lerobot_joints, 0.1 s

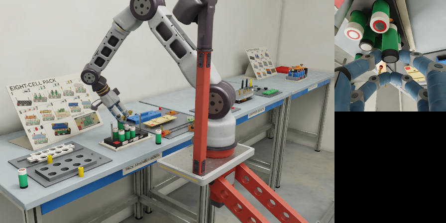R joints -20 35 107 -27 64 58, 719 61 972, -19 -51 -84, 94 -34 -1, 19, tips 19 -17 146, 18 18 147, -18 5 142, -18 -5 142. Torso joints 450. Base. Camera -374 989 1430, 64 -72 -29, -74 -67 1
{"j1.pos": -20.5, "j2.pos": 34.9, "j3.pos": 107.2, "j4.pos": -27.0, "j5.pos": 63.7, "j6.pos": 58.0, "grip.pos": 15, "thumb_x.pos": 18.9, "thumb_y.pos": -17.3, "thumb_z.pos": 146.1, "index_x.pos": 18.4, "index_y.pos": 18.2, "index_z.pos": 146.5, "middle_x.pos": -18.4, "middle_y.pos": 5.3, "middle_z.pos": 142.3, "ring_x.pos": -18.4, "ring_y.pos": -5.3, "ring_z.pos": 142.5, "t1.pos": 450.2, "forward.pos": 0.0, "left.pos": 0.0, "turn_left.pos": 0.0}

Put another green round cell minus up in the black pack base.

{"j1.pos": -20.5, "j2.pos": 34.8, "j3.pos": 107.2, "j4.pos": -26.9, "j5.pos": 63.6, "j6.pos": 57.9, "grip.pos": 3, "thumb_x.pos": 18.9, "thumb_y.pos": 1.7, "thumb_z.pos": 138.1, "index_x.pos": 18.4, "index_y.pos": -8.8, "index_z.pos": 134.5, "middle_x.pos": -18.4, "middle_y.pos": -7.7, "middle_z.pos": 135.3, "ring_x.pos": -18.4, "ring_y.pos": 8.7, "ring_z.pos": 135.5, "t1.pos": 450.3, "forward.pos": 0.0, "left.pos": 0.0, "turn_left.pos": 0.0}
